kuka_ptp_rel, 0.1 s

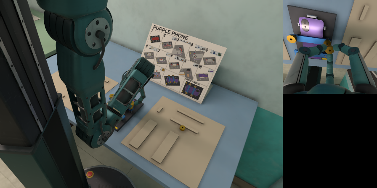R joints -53 -8 131 39 -106 123, 175 239 83, 1 0 -100, 60 -80 1, 20, tips 0 -19 152, 16 9 152, -16 9 152. Torso joints 731. Base. Camera 212 -382 719, 0 73 -68, 100 5 6

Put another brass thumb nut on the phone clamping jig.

PTP_REL {A1 -6.28, A2 -0.56, A3 0.52, A4 -0.83, A5 0.91, A6 1.22}
GRIP(5.2)
